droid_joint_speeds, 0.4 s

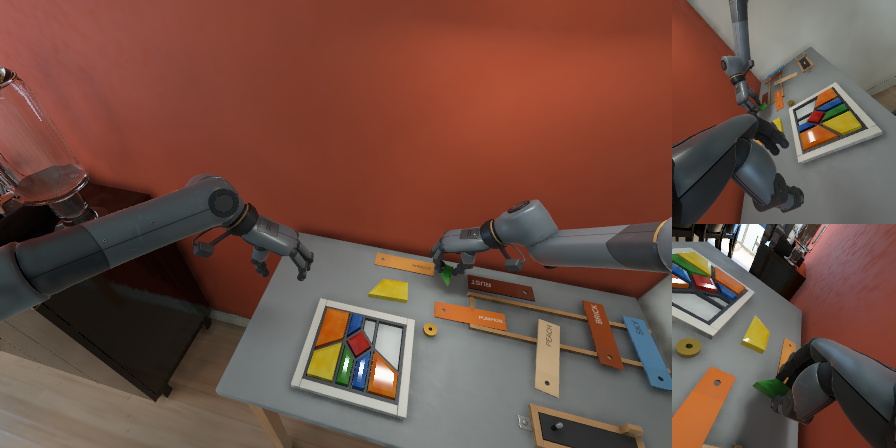R joints 79 57 -127 68 5 35 72, 619 -249 66, 1 -1 -100, 40 92 0, 18, tips 17 30 123, 25 64 125, 6 64 124, -13 41 58. L joints 44 63 -50 109 98 -60 -45, 521 136 155, 0 -1 -100, -5 100 -1, 59, tips 16 -9 123, 27 -84 125, 6 -84 125, -13 -40 66. Torso joints 724. Base. Camera 132 4 683, 71 4 -70, 5 -100 0

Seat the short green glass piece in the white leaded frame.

[0.25, 0.12, -0.02, 0.81, -0.27, -0.47, 0.17, 0.97, 0.000, 0.000, 0.000, 0.000, 0.000, 0.000, 0.000, 0.000, 0.000, 0.000, 0.000, 0.000, 0.00, 0.00, 0.00, 0.00, 0.00, 0.00, 0.00, 0.38, 0.000, 0.000, 0.000, 0.000, 0.000, 0.000, 0.000, 0.000, 0.000, 0.000, 0.000, 0.000, 0.000, 0.000, 0.000, 0.000]
